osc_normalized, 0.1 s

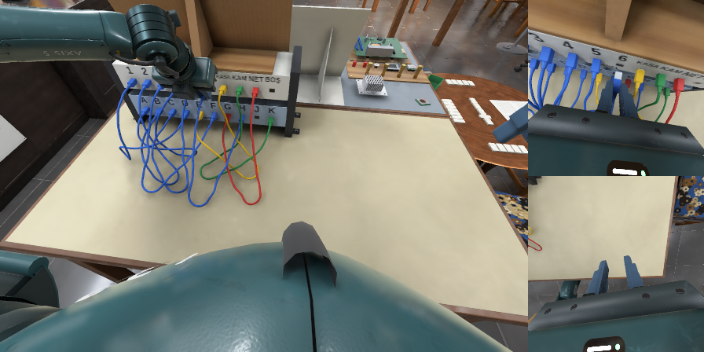R 378 -292 263, 17 4 -98, 17 -99 -1, 29. L 564 221 159, 60 0 -80, 1 -100 0, 13. Base. Head 8 52. Camera 104 10 463, 61 9 -79, 14 -99 0

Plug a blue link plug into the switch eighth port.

[-0.002, -0.007, 0.002, -0.004, 0.001, 0.002, 0.48, 0.000, 0.000, 0.000, 0.000, 0.000, 0.000, 1.00, 0.000, 0.000, 0.000, 0.000, 0.000]
